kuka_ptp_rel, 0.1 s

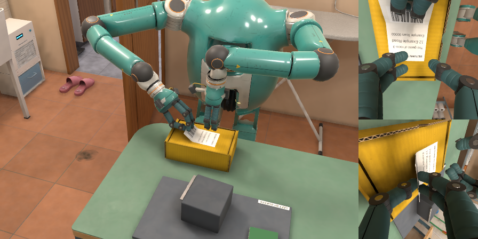R joints 73 71 -70 119 96 -29 -29, 444 -59 99, 22 75 -62, 0 63 77, 0, tips 0 -7 145, 12 6 147, -12 6 147. L joints 98 39 -70 97 97 -93 80, 427 24 131, -5 0 -100, -100 -1 5, 31, tips 0 25 146, 12 -24 147, -12 -24 147. Torso joints 473. Base. Camera 1378 205 844, -77 -24 -59, -31 95 1

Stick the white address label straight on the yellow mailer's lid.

L: PTP_REL {A1 -0.45, A2 -0.75, A3 -0.39, A4 -0.14, A5 -0.69, A6 0.50, A7 0.39}
L: GRIP(31.8)
